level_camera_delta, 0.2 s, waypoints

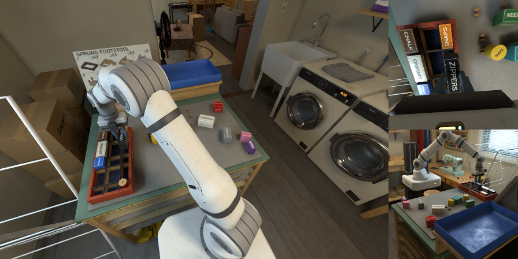R -358 568 492, 1 100 0, 97 -1 26, 32. Base. Camera 715, 0 73 68, 100 0 0

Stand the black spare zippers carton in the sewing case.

R493502500500499501497 B500500500
